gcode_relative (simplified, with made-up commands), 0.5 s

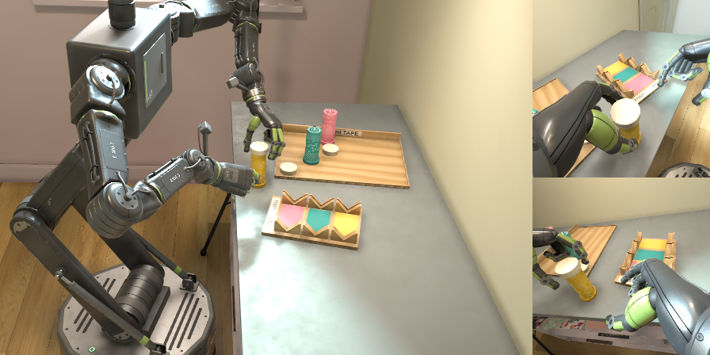R 344 -45 95, -6 71 -70, 100 8 0, 43, tips 15 7 124, 15 86 125, 6 44 74, -10 40 66, -22 39 60. L 365 92 106, -9 -47 -88, -93 35 -9, 68, tips 15 -5 125, 24 -88 126, 6 -88 125, -10 -40 66, -21 -39 59. Base. Camera 646 -1458 1081, -14 82 -56, 98 20 5

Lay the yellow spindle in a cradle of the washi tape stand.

T1 G91 G1 X0.0 Y0.4 Z0.0 A0.0 B0.0 C0.0 S43.0
T2 G91 G1 X-0.2 Y1.2 Z-14.1 A-17.9 B6.3 C4.9 S67.3
